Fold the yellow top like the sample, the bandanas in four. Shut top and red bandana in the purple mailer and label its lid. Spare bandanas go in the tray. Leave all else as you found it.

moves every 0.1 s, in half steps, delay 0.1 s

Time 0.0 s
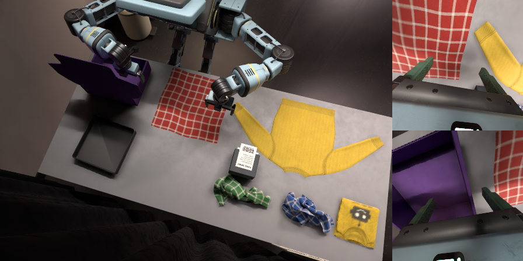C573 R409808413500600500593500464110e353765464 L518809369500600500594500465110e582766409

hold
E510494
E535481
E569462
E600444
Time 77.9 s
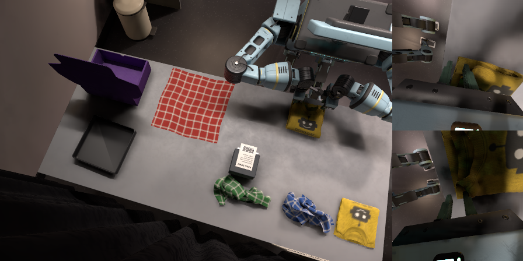C573 R616831391510599495472498404025e534776403 L649832382499600498473498404026e717782346

L501500502
hold
hold
hold
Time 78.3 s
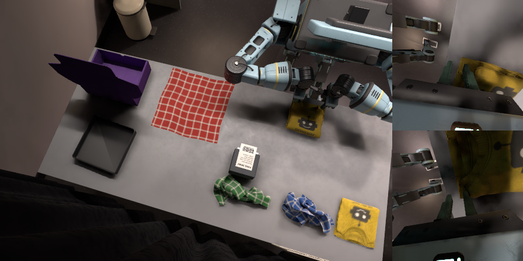C573 R616831392510599497472500404025e534776403 L650832383500600500472500404026e717782346

R499488502501500502503 L502486501e500484500
R497474503501500502505 L504472501500502500505
R491460505501498504500 L508458500
R484452503501500504500e493464511 L513452494
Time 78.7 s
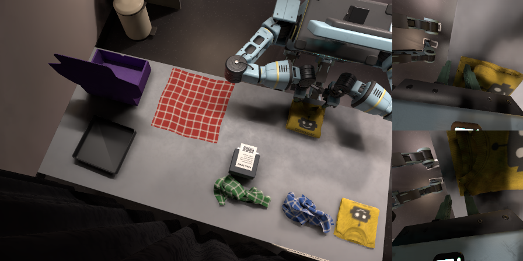C573 R616828393509600498472500404030e534774403 L650828383500600500472500404031e717780346

R464448492502500506500e480460523 L520448475499500498500
R444448480502500508504 L528446454499500498504
R424450465502500508500 L533448431
R417458454502500508500 L536458418
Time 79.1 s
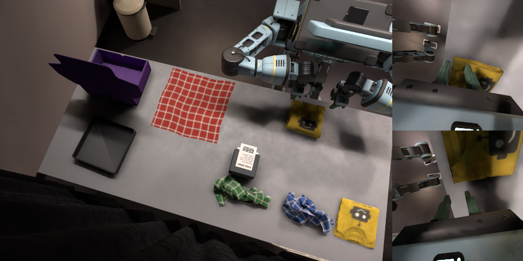C573 R606816390505600499472500404034e530767408 L655816376500600500472500404035e723774347

R421468447502500508500 L529468416e552490513
R432478443502500508500 L519478417500500500500e535494510
R441484438 L512486417e519498507
R444488433499500502500 L508488416e514496504
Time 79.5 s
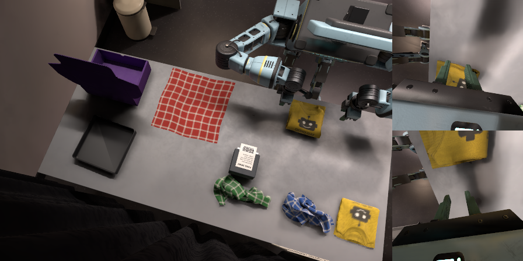C573 R590810379500600501472501404034e524765416 L661810358500600500472500404035e735772349

R445490429 L503490413e506476505
R446492426 L498490411e496480501
R451494421 L493492408e484488496
R454496418 L489496409
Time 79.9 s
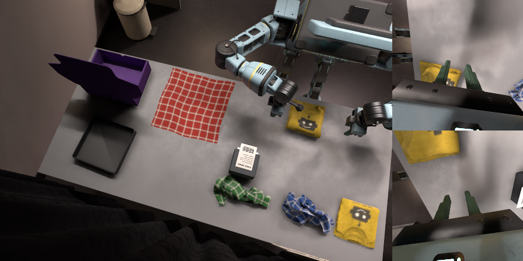C573 R578807363500600500472500404034e524766416 L661807339500600500472500404035e736769350

R462496424 L488496418
R469498434 L487498431
R478500448 L488500447
R486500462 L488502462
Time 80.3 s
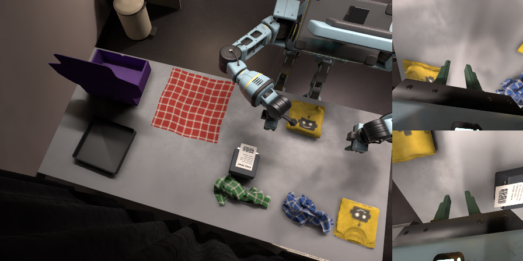C573 R570807348500600501472501404034e528766411 L659807322500600500472500404035e730769348

R494500481 L492502481
R498500494 L498500494
hold
hold
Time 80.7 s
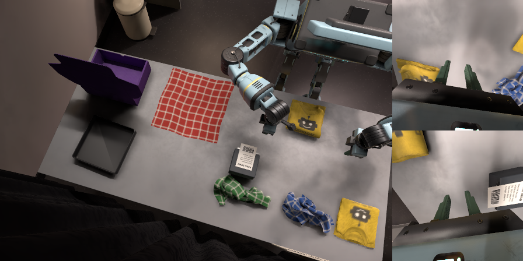C573 R569807344500600500472500404034e530767409 L658807318500600500472500404035e727769348

R509504516 L503504518
R517508537 L510508539
R529514560e477500526 L515514564e536502508
R538518578 L519518582
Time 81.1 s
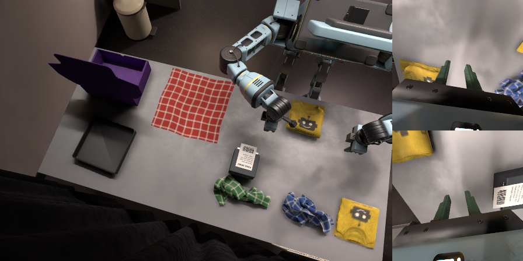C573 R572808350500600500472500404034e528767410 L659808324500600500472500404035e729770348

R544520589 L522520594
R546522590 L523522595
R546522590 L523522597
R547520592e487502519 L523522597e533502511
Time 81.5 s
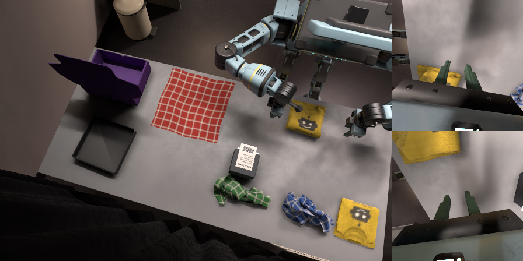C573 R581813368499600499472499404034e523768416 L664812344500600499472499404035e738772350

R544520591e490498514 L523520595
R543520585e494502506 L523518589
R532516565e500502500 L518516572
R522512545 L511512551
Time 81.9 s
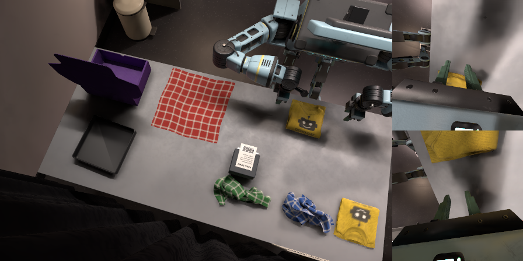C573 R591817387499600499473499404034e521769419 L669817364500600499472499404035e743772353

R511506524 L506506525
hold
hold
hold
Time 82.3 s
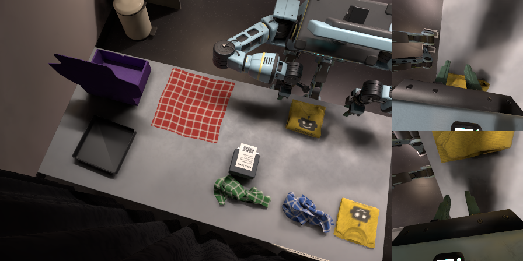C573 R593818391499600500472500404034e521769419 L670818368500600500472500404035e744772353

hold
B500498500
B500495500
B499492500
B499490500
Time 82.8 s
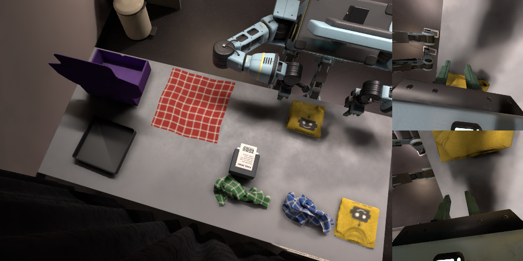C573 R592818391499600500472500404034e521769419 L669818369500600500472500404035e743772353

B500488500
B500486500
B500483500
B499481500
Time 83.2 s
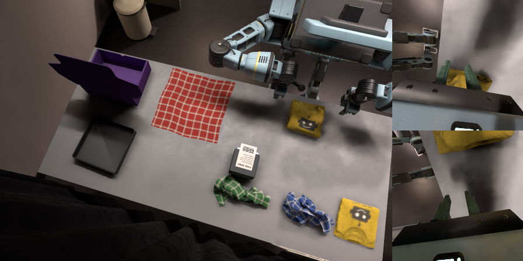C573 R587818393499600500472500404034e516769421 L664818370500600500472500404035e738772355

B499479500
B499477500
R500500500 B499474500
B499472500
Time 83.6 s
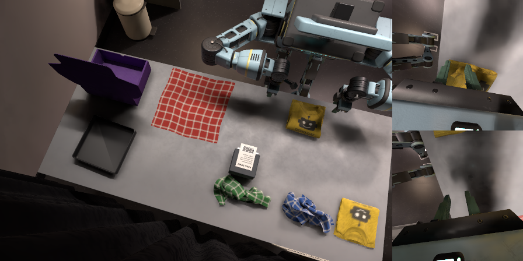C573 R579818396499600500472500404034e507769424 L656818373500600500472500404035e730772358

B499471500
B499470500
B499468500
B499466500
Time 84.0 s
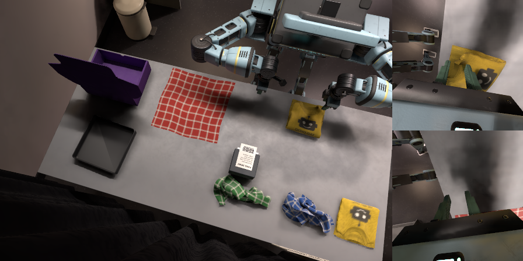C573 R567818400499600500472500404034e496769428 L644818377500600500472500404035e718772362

B499465500
B499464500
B499463500
B499462500
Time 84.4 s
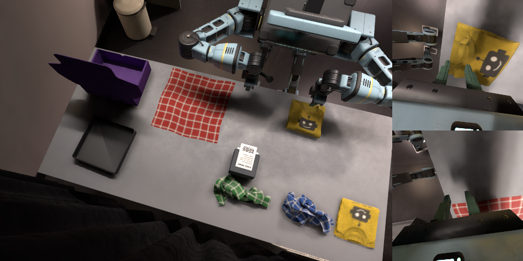C573 R552818405499600500472500404034e481769433 L629818382500600500472500404035e704772367

B499461500
B499460500
B499460500
B498460500
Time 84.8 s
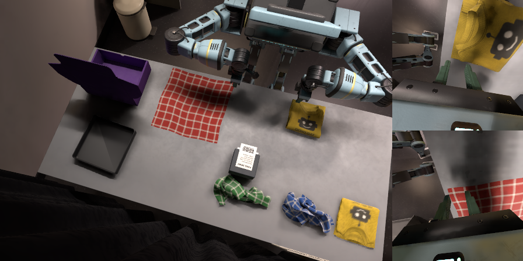C573 R536818410499600500472500404034e465769438 L613818387500600500472500404035e688772372

B498460500
B499459500
B499459500
B499460500
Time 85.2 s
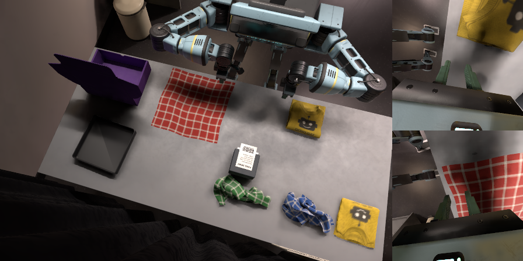C573 R520818416499600500472500404034e449769444 L597818393500600500472500404035e671772378

B499461500
B499461500
B499462500
B499463500
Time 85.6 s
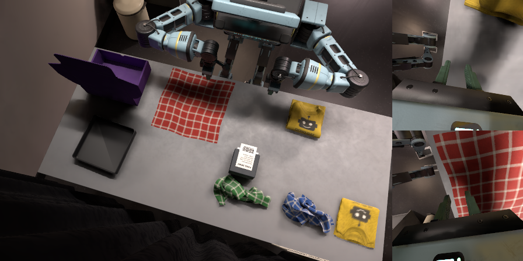C573 R504818421499600500472500404034e432769449 L580818399500600500472500404035e655772383

B498464500
B498465500
B499467500
B499468500
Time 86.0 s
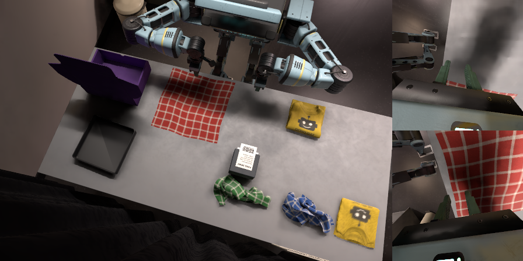C573 R489818426499600500472500404034e417769454 L565818404500600500472500404035e640772388

B499470500
B499471500
B500473500
B500475500
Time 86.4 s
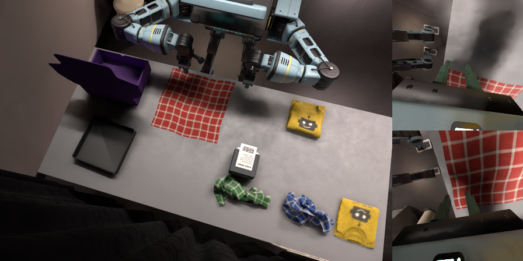C573 R476818431499600500472500404034e405769459 L553818408500600500472500404035e627772392

B499477500
B499479500
B499481501
B500484500
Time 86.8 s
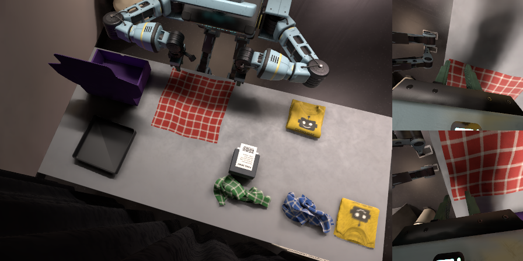C573 R466818434499600500472500404034e395769462 L543818411500600500472500404035e618772396

B500486500
B500489500
B499491500
B499493500
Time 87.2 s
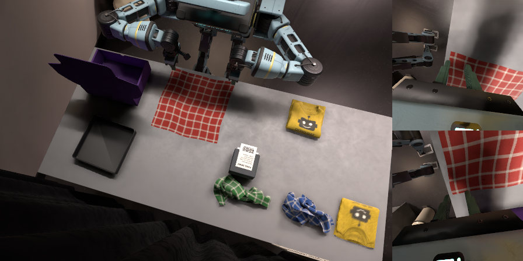C573 R460818435500600500473500404034e389769463 L537818413500600500472500404035e612772398

B500495500
hold
hold
hold
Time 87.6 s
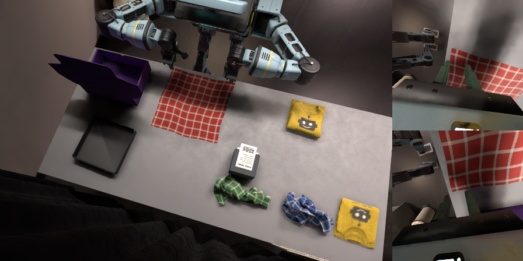C573 R458818436500600500472500404034e387769464 L535818414500600500472500404035e610772398

hold
hold
hold
hold
R499518502 L502518499
